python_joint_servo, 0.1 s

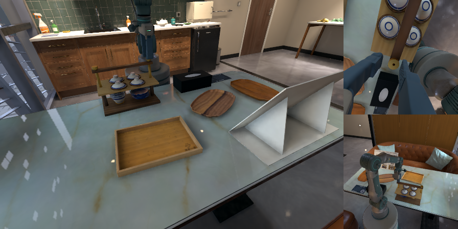R joints 35 -6 126 -4 65 -106, 280 -197 986, -11 1 -99, -95 31 11, 42. Torso joints 56. Base. Camera 988 -703 1187, -60 57 -56, 71 71 -3
arm.servo_j([0.620, -0.103, 2.207, -0.067, 1.134, -1.847])
arm.gripper.move(0.042)
torso.move(0.056)
base.move(0.000, 0.000, 0.000)

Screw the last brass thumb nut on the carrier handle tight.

arm.servo_j([0.628, -0.104, 2.208, -0.053, 1.135, -2.030])
